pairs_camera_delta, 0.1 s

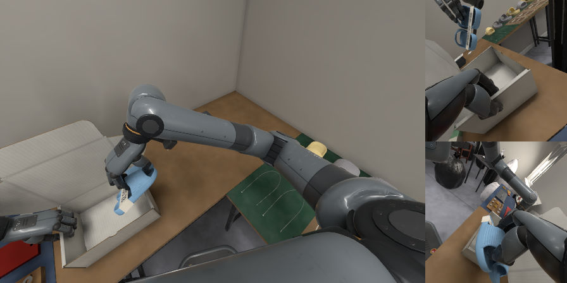R -210 103 421, -1 64 77, -79 47 -39, 24, tips 17 26 123, 25 66 124, 6 67 123, -15 73 120. L -476 301 490, 6 68 73, -86 41 -30, 5, tips 17 -36 123, 25 -58 124, 6 -57 124, -13 -55 121. Base. Head -12 50. Camera 1477, 0 -64 -77

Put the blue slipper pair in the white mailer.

R: position x=+0 y=+0 z=+0 rotation rx=+0.0 ry=-0.1 rz=+0.1 grip=-15 thumb thumb_x=+1 thumb_y=+7 thumb_z=-1 index index_x=+0 index_y=-3 index_z=+0 middle middle_x=+0 middle_y=-3 middle_z=-1 ring ring_x=+0 ring_y=-1 ring_z=+0 | L: position x=+29 y=-4 z=+3 rotation rx=+0.0 ry=-1.3 rz=-1.5 grip=-5 thumb thumb_x=+1 thumb_y=-10 thumb_z=-3 index index_x=+0 index_y=+4 index_z=-2 middle middle_x=+0 middle_y=+2 middle_z=-1 ring ring_x=+0 ring_y=+2 ring_z=+0 | base forward=+0 left=+0 turn_left=+0.0 | head pan=+0.1 tilt=-0.1
